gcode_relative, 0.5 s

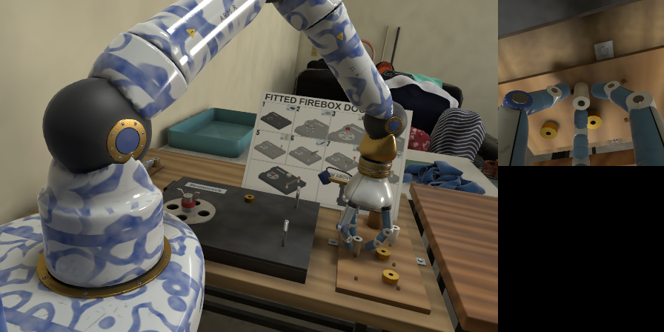R 404 -336 34, 0 0 -100, 73 -68 0, 31, tips 0 -24 147, 20 12 147, -21 12 147. Camera -272 -256 414, 91 22 -35, 27 -96 9

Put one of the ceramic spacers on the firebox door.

G91 G1 X-0.1 Y0.3 Z-1.1 A0.0 B0.0 C0.0 S21.5
M100 (thumb) 0.0 5.2 0.0
M100 (index) -5.3 -3.1 -0.1
M100 (middle) 4.7 -2.1 0.0
